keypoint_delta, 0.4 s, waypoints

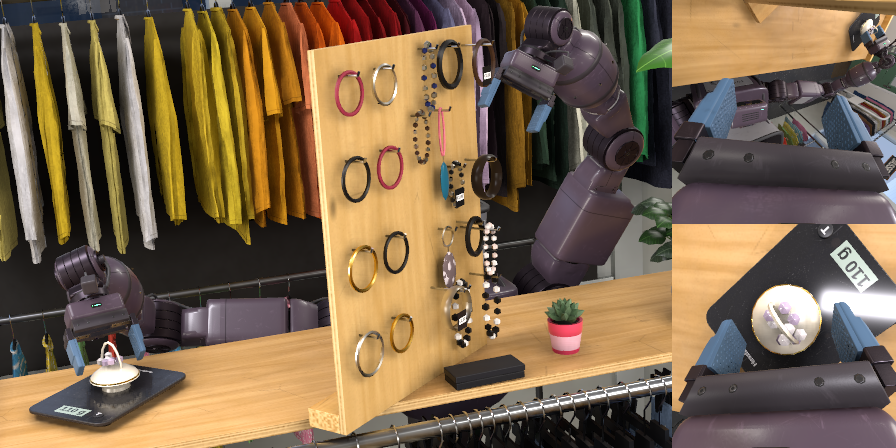R -429 579 1607, 33 75 -58, -87 0 -49, 94. L 295 253 1823, -48 84 -27, -84 -52 -13, 94. Camera 646, -2 23 97, 100 8 0

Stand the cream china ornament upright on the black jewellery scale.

R476421541502500500503500498 L499500501502501498503500500
